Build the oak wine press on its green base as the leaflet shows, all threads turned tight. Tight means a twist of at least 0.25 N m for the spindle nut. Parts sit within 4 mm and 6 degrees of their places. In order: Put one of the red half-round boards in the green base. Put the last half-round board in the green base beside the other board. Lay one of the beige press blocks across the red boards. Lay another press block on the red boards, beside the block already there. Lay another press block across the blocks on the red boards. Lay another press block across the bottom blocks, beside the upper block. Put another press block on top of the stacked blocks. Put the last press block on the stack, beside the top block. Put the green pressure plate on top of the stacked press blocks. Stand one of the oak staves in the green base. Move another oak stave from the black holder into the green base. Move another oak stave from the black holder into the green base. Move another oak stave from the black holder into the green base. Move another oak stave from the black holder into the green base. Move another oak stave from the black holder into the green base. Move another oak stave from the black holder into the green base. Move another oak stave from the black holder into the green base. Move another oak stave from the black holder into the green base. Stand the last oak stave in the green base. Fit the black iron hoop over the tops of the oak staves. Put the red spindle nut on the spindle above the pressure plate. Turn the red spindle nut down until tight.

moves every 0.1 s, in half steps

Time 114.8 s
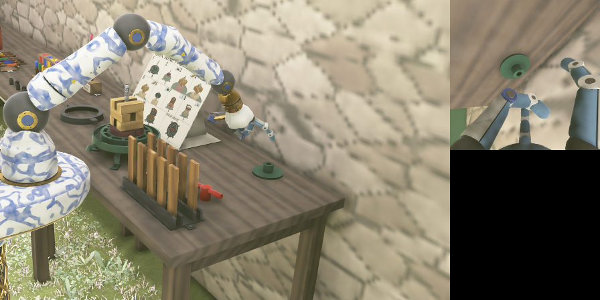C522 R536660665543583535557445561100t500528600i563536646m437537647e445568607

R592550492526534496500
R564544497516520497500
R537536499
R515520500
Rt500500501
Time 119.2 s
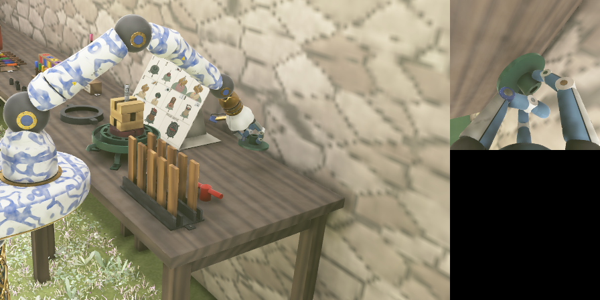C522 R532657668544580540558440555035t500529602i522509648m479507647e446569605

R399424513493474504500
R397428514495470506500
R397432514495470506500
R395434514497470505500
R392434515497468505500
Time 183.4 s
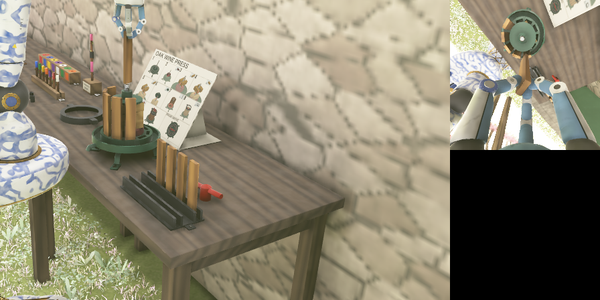C522 R432582674500600501589500453006t500486646i505508643m495508643e371537623

R483510604500546500500
R484528602500548500500
R485544593501548502500
R484566576502548499500
R483584558502548499500t500530479
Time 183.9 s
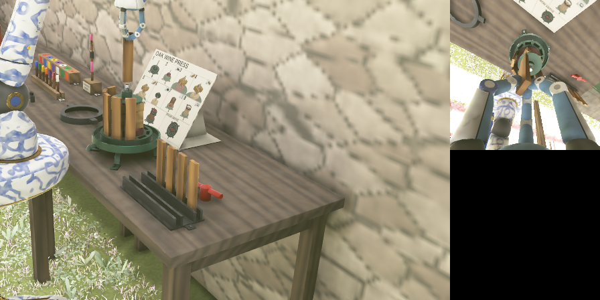C522 R428592700499600500560500420006t500486646i505508643m495508643e380541635

R482598535502544499500
R484608516502536499500
R487606498502524499500
R489598487502516499500t500531479
R495574485
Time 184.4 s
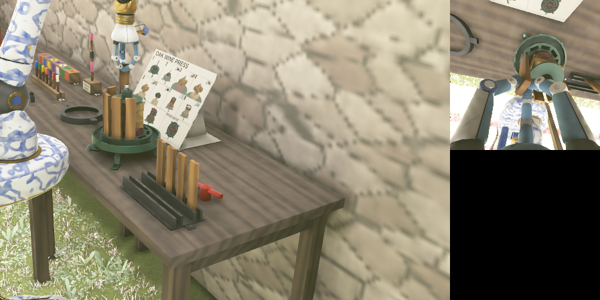C522 R424620704500600501533501406006t500486646i505508643m495508643e380541637

R499546490500502500500
R500520494
R499504498
hold
Rt500530479
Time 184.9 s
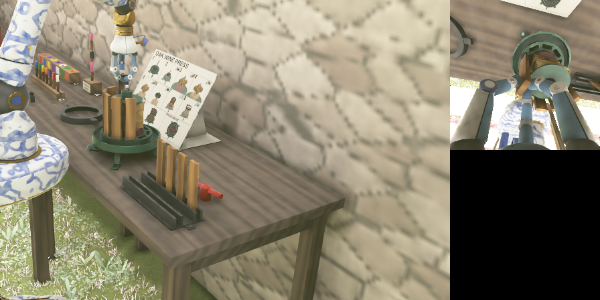C522 R424626703500600501532501405006t500486646i505508643m495508643e380541638

R500500500
R502508499
R503516501
R503516501t500531479
R500512500
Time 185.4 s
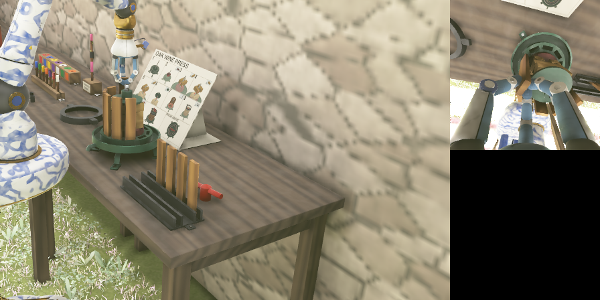C522 R424629703500600501532501405006t500486646i505508643m495508643e381542638

R499512498
R500512500
hold
R500502500
Rt500530479
hold
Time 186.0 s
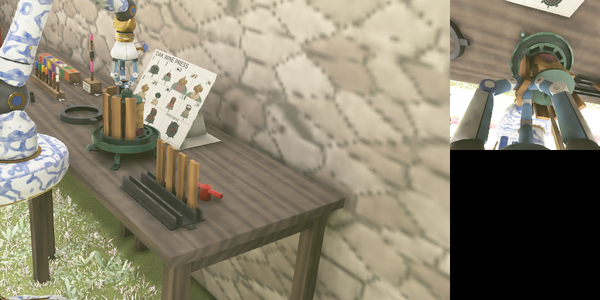C522 R424631703500600501533501405006t500486646i505508643m495508643e381542639

R500500500
R500508500
R500518500t500531479
R500520500
R500514500
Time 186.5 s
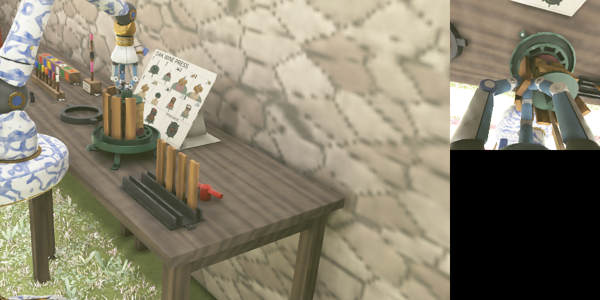C522 R424635703499600501533501405006t500486646i505508643m495508643e382543640

R500506500
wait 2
R500502500t500524485i479484481m522484481
Rt500509496i492494495m508494495
R500500500t500499500i501500500m499500500
R500496500t500499500i501501500
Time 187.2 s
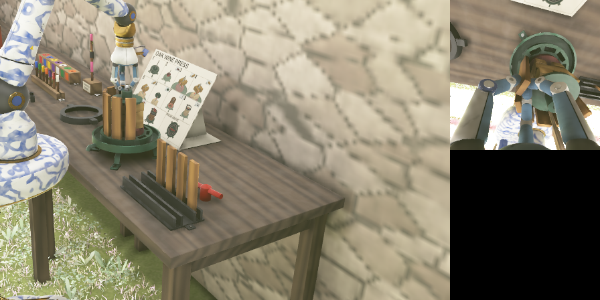C522 R424635703500600501533501405009t500484647i506509643m493508644e382543640

R500490500t500499500i501501500m499501500
R501480497t500499499i501501499m499501499
R504456492t500495499i506502500m494502500
R510434480500502500500t500488499i513505502m487505502
R525436448500520500500t500485500i518507503m482507503
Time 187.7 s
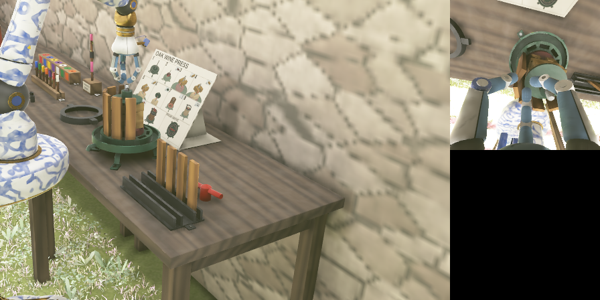C522 R426624700500600501530501405027t500475646i515512644m484512645e380541637

R542450415500538500500i515505503
R550472398498548501500t500495501i510503502m491503502
R552490393498550501500m495501501
R552506393498550501500
R552516393498550501500
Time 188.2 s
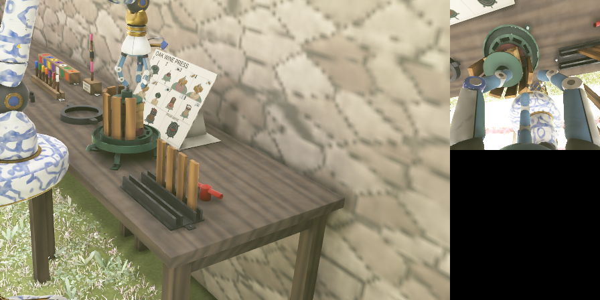C522 R439620671500600501485501401049t500467647i528516647m472516647e375538626

R552522393498550501500
R551526396498548501500i501500500
R549532396498546501500
R550536394497546499500
R550538394497546499500
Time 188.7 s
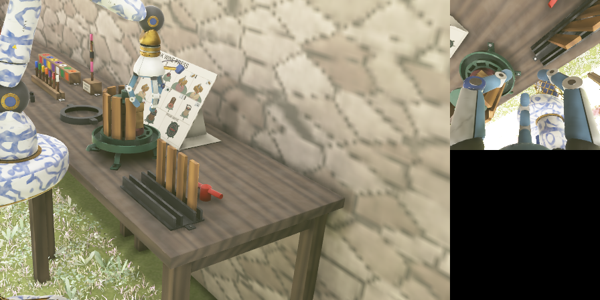C522 R454629642499600501443501418050t500467647i528516647m472516647e379538622

R549540396497544499500
R548542401497542499500
R544542408497538499500
R531536433499524498500
R518530463
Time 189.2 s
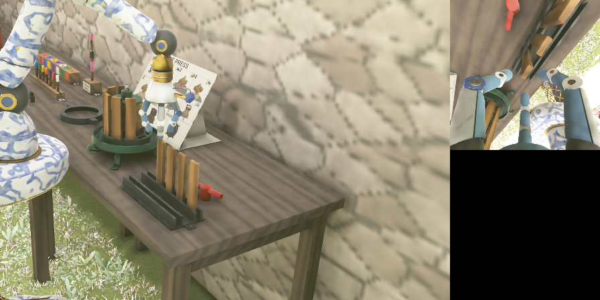C522 R464640619500600501420500440050t500467647i529516647m472516647e391542621

R507516483
R503506497498500501500
hold
hold
hold
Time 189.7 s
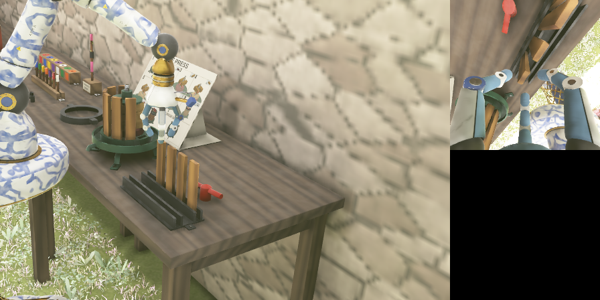C522 R465641618500600500420500440050t500467647i529516647m472516647e393543621

hold
R498506501501500497500t500504500i496498500m504498500e499498492
R497516499t500510500i491495500m509495500e501500491
R499528496t500513500i489494500m511494500
R500536500499500498500t500513500i489494500m511493500
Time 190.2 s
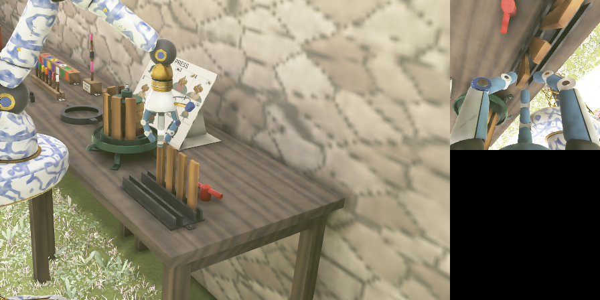C522 R465646618501600501420501440029t500478647i520512647m480511647e393543620

R500528500t500512500i489494500m511494500
R497516499t500509497i489493495m511493495
Rt500519489i476486483m524486483
R500502500t500529479i468480470m532480470
Rt500531478i473480475m527480474
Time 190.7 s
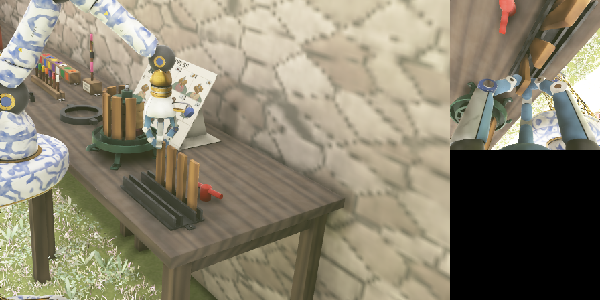C522 R465649618502600500420501440006t500486645i505508642m495508642e395543621

R500498500t500531478i476479477m525479476
R500488500t500530479i473480473m528480472
R500476500
R500458500
R502446499
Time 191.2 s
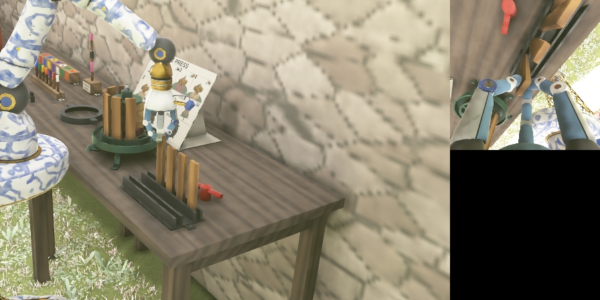C522 R465642618502600500420502440006t500486645i505508642m495508642e392542620

R500452500
R500468500
R500484500
hold
hold
hold
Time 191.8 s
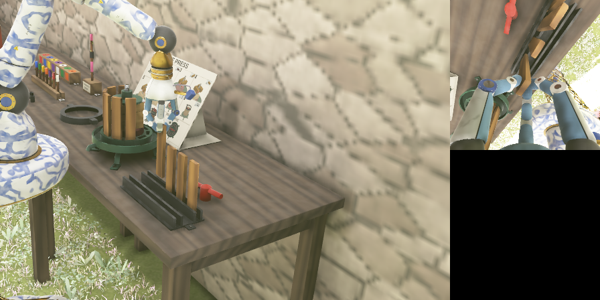C522 R465636618502600500420501440006t500486645i505508642m495508642e389541620

hold
R498490513
R493480532500498500500
R488474561500492500500
R484472589500486500500
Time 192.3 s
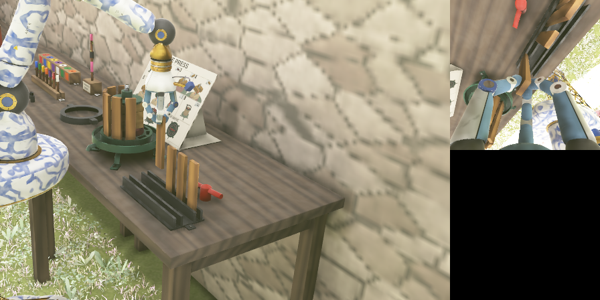C522 R463632628502600500423502437006t500486645i505508642m495508642e387540621

R481474607501484502500
R480476615501482502500
R480478617500480500500
R480482617500480500500
R479486618501480502500
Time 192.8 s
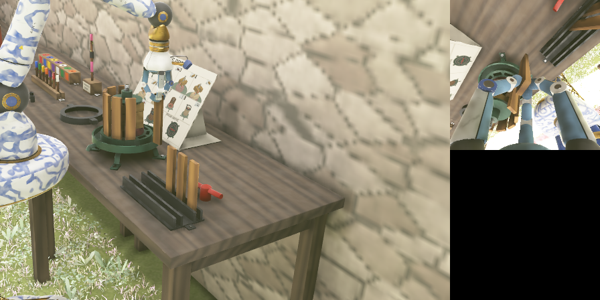C522 R457626659501600500435500424006t500486645i505508642m495508642e385540628

R476488617503480501500
R474488617502478499500
R471490614500478500500
R462492613501476502500
R454496607503472501500
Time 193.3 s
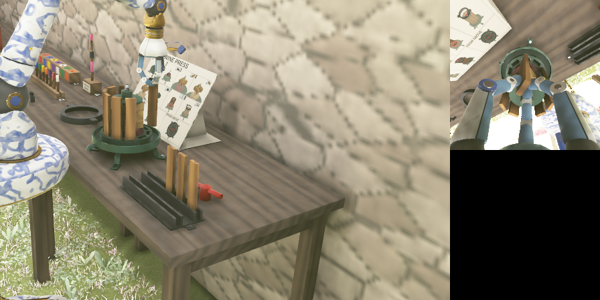C522 R449623691500600500454500411006t500486645i505508642m495508642e388544639

R440500588502470499500
R431506566502470499500
R441510533503480501500
R461514508501490502500
R482510497
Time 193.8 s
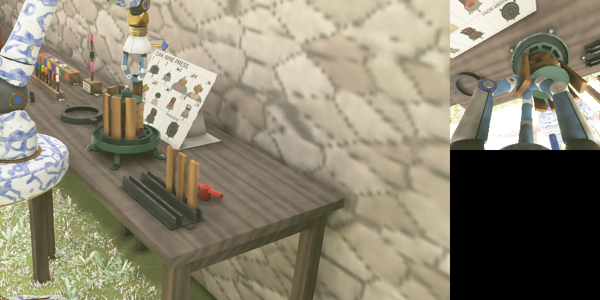C522 R434626703500600500471500404006t500486645i505508642m495508642e384544642

R495502497
hold
hold
R502506499
R503514501500502500500
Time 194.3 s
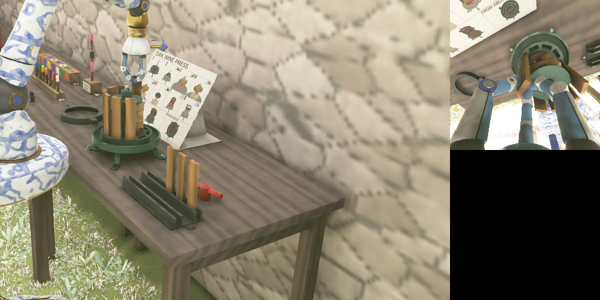C522 R434627703500600500471500404006t500486645i505508642m495508642e384544642

R503516501
R500514500e508502498
R499514498
R502512499
R500508500
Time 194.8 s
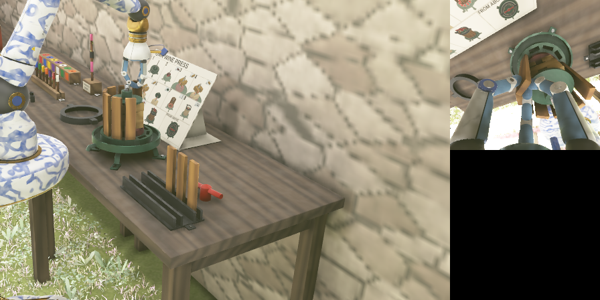C522 R435631703500600500470500405006t500486645i505508642m495508642e386545643

hold
hold
hold
R501508502
R500518500
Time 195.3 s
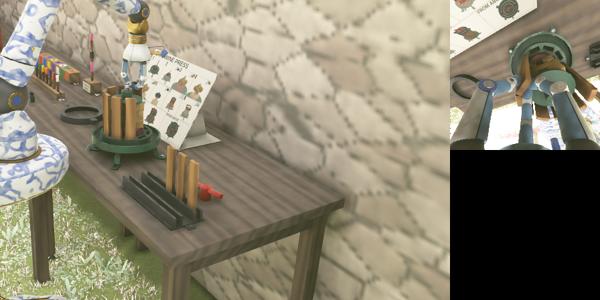C522 R435633703500600500470500405006t500486645i505508642m495508642e386545643

R500518500
R500514500
hold
hold
hold
R500502500t500516491i485488488m516488488
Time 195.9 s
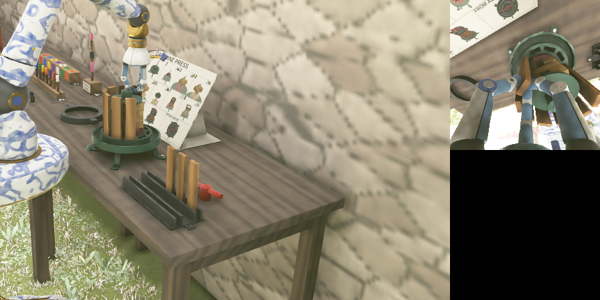C522 R435635703500600500470500405006t500486645i505508642m495508642e386545643

Rt500499500i499500500m501500500
R500500500i501500500m499500500
R500496500t500499500i501501500m499501500
R500490500t500499499i501501499m499501499
R502480499t500499499i502501499m498501499
